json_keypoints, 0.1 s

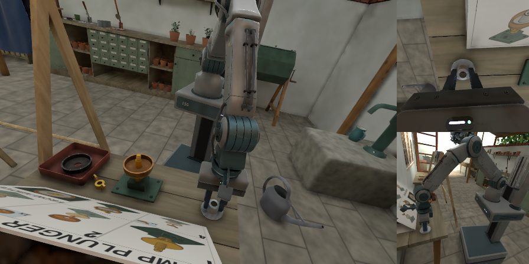R 606 215 27, 0 1 -100, 24 -97 -1, 29. Base. Camera 929 217 424, -83 -21 -51, -34 93 17
{"arm": {"points": [605.3, 214.7, 147.0, 599.7, 239.4, 27.1, 611.4, 191.5, 26.8]}, "base": [0.0, 0.0, 0.000]}

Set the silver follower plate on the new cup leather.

{"arm": {"points": [604.9, 214.5, 150.7, 602.7, 225.2, 30.8, 607.4, 205.8, 30.6]}, "base": [-0.1, 0.0, 0.000]}
